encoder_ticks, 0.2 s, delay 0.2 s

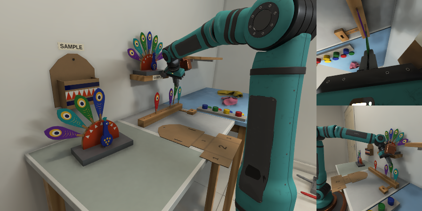R joints 32 2 100 -29 57 71, 603 -450 976, 10 -55 -83, 99 1 12, 3. Camera 98 458 1150, 55 -78 -29, -81 -58 4
2416,2070,3185,1718,2697,2855,3

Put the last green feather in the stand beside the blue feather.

2417,2037,3201,1731,2713,2841,0
